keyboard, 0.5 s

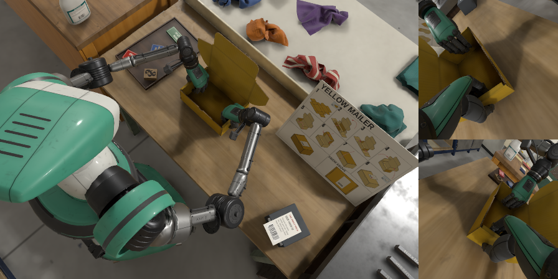R 141 1138 470, 5 100 -5, -70 7 71, 4, tips 17 39 122, 21 57 124, 4 58 124, -12 59 121, -27 58 109. L -9 1153 646, -17 97 17, -70 -24 67, 4, tips 15 -38 123, 21 -57 123, 4 -58 124, -12 -58 120, -28 -59 109. Base. Camera 1183, 5 94 34, 100 -5 0

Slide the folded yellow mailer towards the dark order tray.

R> x4 middle -1 -1 -1 little 1 0 0 L> x4 thumb -1 1 0 index 0 1 -1 B -1 0 0.0
